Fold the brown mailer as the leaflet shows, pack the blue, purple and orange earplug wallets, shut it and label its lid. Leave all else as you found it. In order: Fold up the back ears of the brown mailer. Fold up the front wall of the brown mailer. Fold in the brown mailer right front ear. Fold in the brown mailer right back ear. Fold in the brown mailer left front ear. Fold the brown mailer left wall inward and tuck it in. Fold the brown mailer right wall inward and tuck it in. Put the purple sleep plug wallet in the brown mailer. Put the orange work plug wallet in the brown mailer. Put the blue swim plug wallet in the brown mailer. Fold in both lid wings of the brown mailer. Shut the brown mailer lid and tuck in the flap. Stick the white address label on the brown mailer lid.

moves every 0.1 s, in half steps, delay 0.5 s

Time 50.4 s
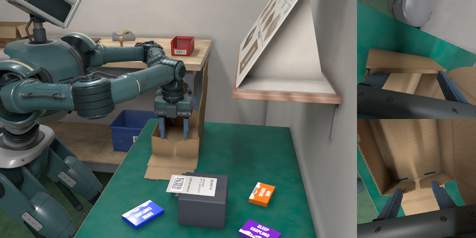C522 R497622506501600500599499486062e453565446 L507626561545589496589455496092e472584638

R504512515 L496538505490494515500
R503506512499498502511
R498488486500500496500 L496538509
R492474456499500488500
R490484429
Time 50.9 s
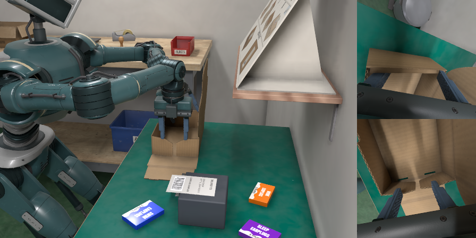C522 R497622506501600500599499485062e453565446 L507626561545589494589455498092e471584638

R489510411
R489530402499498502500
R490540404500496504500e447518444
R494548411501494507500
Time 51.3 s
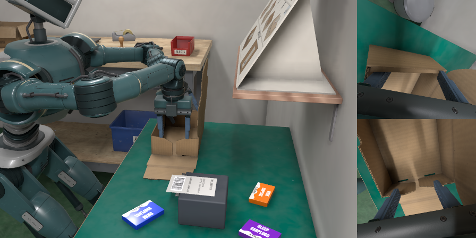C522 R497621507502600500599498486073e453564446 L507626560546588490589454501093e470585640

R497552414501492507500
R499552424499492506500
R500544440499494506500
R500526467
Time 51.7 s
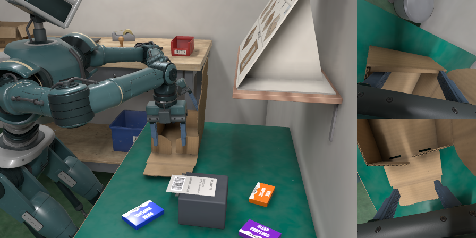C522 R493621489506600499599494486073e442566432 L507626561546588491589454502093e470585640

R501510489
R503502499
hold
hold
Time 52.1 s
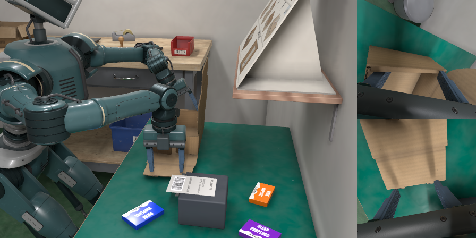C522 R491631470502600500600498492073e433571423 L507626561546588491589454502093e470585640

hold
R504502502
R505502503
hold
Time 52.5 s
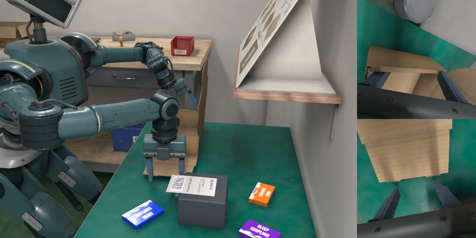C522 R491634465500600500600500493073e431572422 L507626561546588491589454502093e470585640

hold
R502502501
hold
R504492515499502502460 L495538502
R508474539499504502460 L494538499
R510468562500504500460
R511476579500506500468 L495538502
R512486586499508502500e549480546
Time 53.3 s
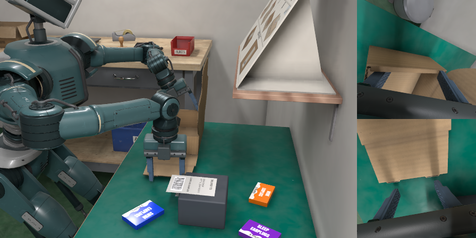C522 R491634466500600500600500493073e431572422 L507626561546588491589454502093e470585640

R513490588501506503500
R513494588502504501500
R513502588
R513506584
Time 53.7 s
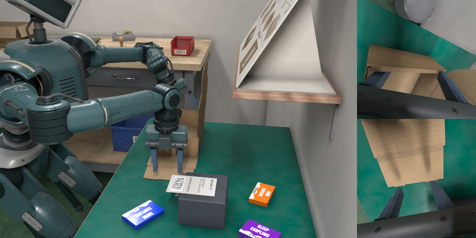C522 R492629473500600500600500490053e435570425 L507626560546588491589454502093e471585639

R513504575
R510502553
R508502526
R502502481500500500540
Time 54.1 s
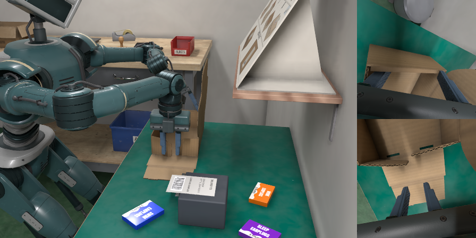C522 R495626492500600500599500486030e446567436 L507626560546588491589454502093e471585639

R495500431500498500540
R490504400500496500540
R489514393500496500533
R489522393500494500500
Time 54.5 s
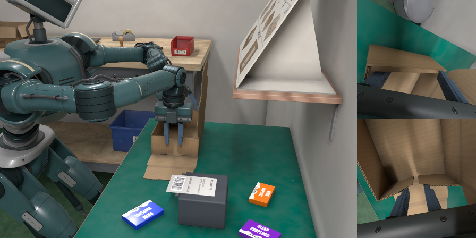C522 R497627508500600500599500485030e454567447 L507626560546588491589454502093e471585639

R489524393499494502500e438506439
R489528402499494502500
R493530417
R495526445499498502500
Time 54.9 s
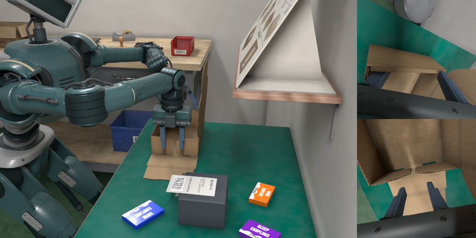C522 R495627496500600500599500487049e448568438 L507626560546588491589454502093e471585639

R500514476
hold
R504500500500500500500
hold
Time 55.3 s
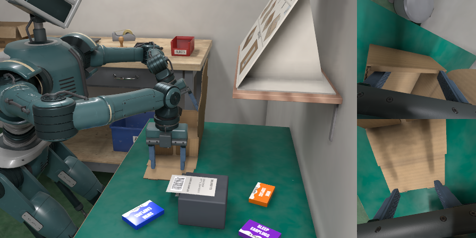C522 R492631473500600500600500491073e435570425 L507626560546588491589454502093e471585639

hold
R502514505499500502500
R501526507498502504500
R501524507
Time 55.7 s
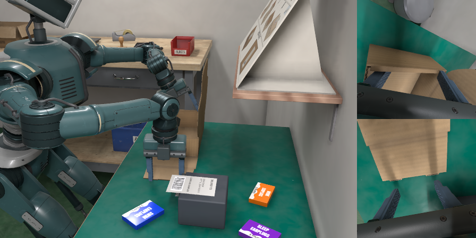C522 R491634466499600500600501492073e431572422 L507626560546588491589454502093e471585639

R503514508
R506506512
R506504512
R505502509
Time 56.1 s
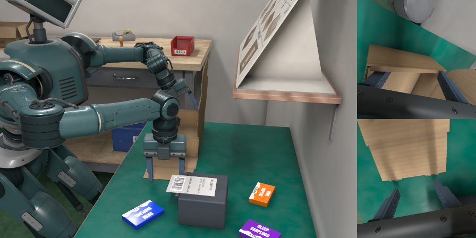C522 R491635466499600500600501492073e432572422 L507626560546588491589454502093e471585639

R505502509501498498500
R505498509501498489500
R505496509501500480500
R503496508501510485500
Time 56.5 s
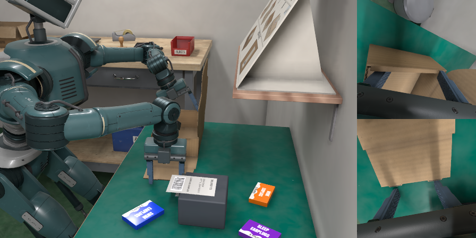C522 R491638468498600499600502491072e433573424 L507626560546588491589454502093e471585639

R501498507503520495500
R502498505504516497500
R503494508504506495500
R505488509503502495500
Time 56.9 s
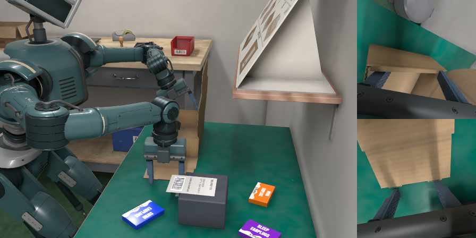C522 R491638468501600498600498490072e432573423 L507626560546588491589454502093e471585639

R505484509498504495500
R506478512493506492500
R506472516488506492500
R506468520491506491500
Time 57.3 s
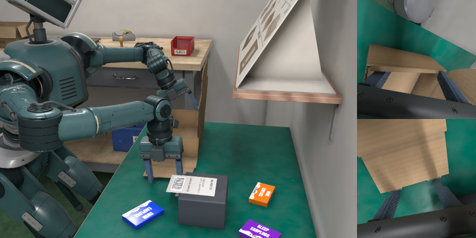C522 R490637468508600498598491480073e430573421 L507626560546588491589454502093e471585639

R505470522495506491500
R506470525502508487500
R506474529505508485500e497482501
R506480534510508485500e495488497
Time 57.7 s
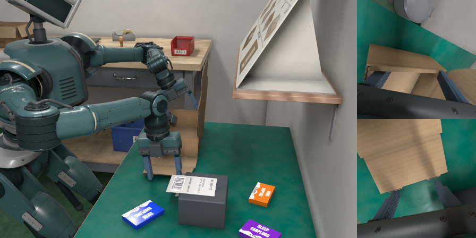C522 R490634468512599494597487479073e430572421 L507626560546588491589454502093e471585639

R507488537512508488500
R508494535507508490500
R507496537498506490500
R506496543494506488500
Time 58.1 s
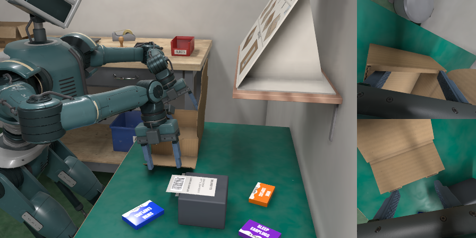C522 R490626471519597488595479477073e431569422 L507626560546588491589454502093e471585639

R507494545496506489500
R505490540496502489500
R506484534498500490500
R506474534499500493500
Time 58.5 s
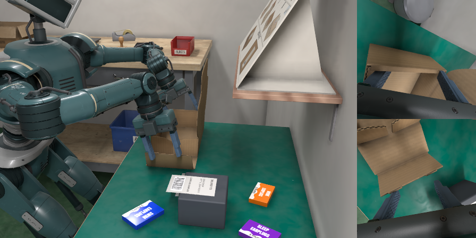C522 R491622478527596492591472471072e431567423 L507626560546588491589454502093e471585639

R508468539
R509470551498502499500 L494538504
R511476561
R512488563500500500500
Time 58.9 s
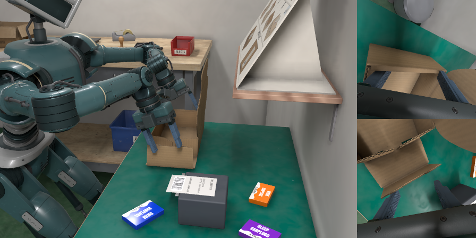C522 R492620487535593487588463470072e437565428 L507626560546588491589454502093e471585639

R512500563e536490550
R511510556e530490548
R510518549e527500542
R513522548502500501500
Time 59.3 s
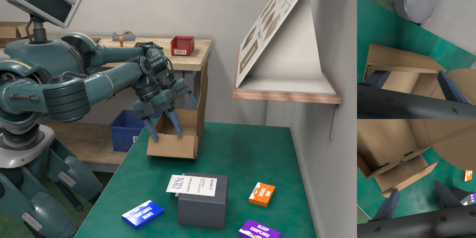C522 R493614495538591486586459470072e443561434 L507626560546588491589454502093e471585639

R516524545502500501508
R517526524
R518530500500502500516
R517530488
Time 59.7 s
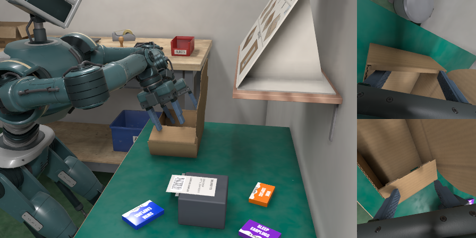C522 R495612508539591486586459470072e451558445 L507626560546588491589454502093e471585639

R513526486
R512522484
R510520485
R506514487
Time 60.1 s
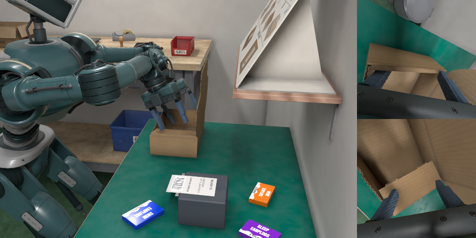C522 R497616517538591486586459470080e456560453 L507626560546588491589454502093e471585639

hold
hold
hold
R502506486500506500500 L496542509501502516500
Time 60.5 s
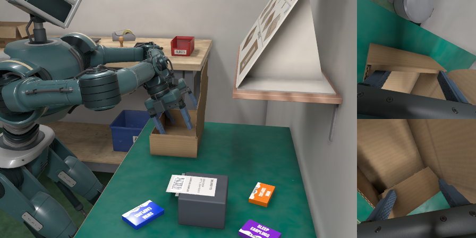C522 R499621514538591486586459469090e456563451 L507626560546588491589454502093e471585639

R500508478500510500500 L496544513501504516500
R500510478497508501500 L498544514502504519500
R501512483 L498544514504502520500
R501518483497494501500 L498544514504500520500
